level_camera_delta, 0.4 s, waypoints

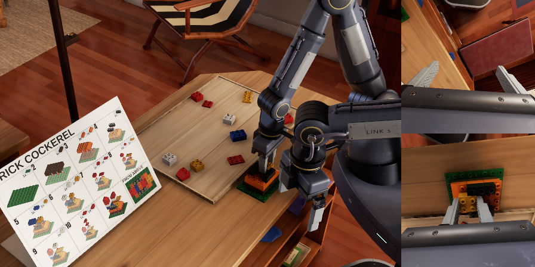R 201 1021 1097, 0 100 0, -61 0 -80, 31. L 215 816 751, 0 100 0, 38 0 -92, 110. Base. Camera 1084, 1 64 77, 100 -1 0

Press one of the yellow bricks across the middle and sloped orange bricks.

R500511500500500500469 L499500500 B500500500
